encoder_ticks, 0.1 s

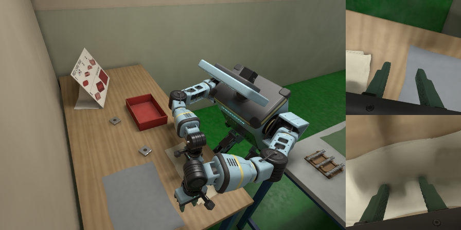R joints 129 -1 -92 76 94 -89 83, 517 77 817, 0 0 -100, -11 -99 0, 52. L joints 141 23 -102 49 -76 95 -72, 684 260 911, 0 0 -100, 99 -11 0, 43. Torso joints 269. Base. Camera 993 531 1688, -46 -62 -63, -83 55 6
3519,2034,1006,2911,3116,1031,2998,52,3653,2315,885,2600,1188,3131,1225,43,269,0,0,2048

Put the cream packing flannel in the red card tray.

3515,2034,1005,2911,3113,1033,2998,52,3653,2315,885,2600,1188,3131,1225,43,269,0,0,2048
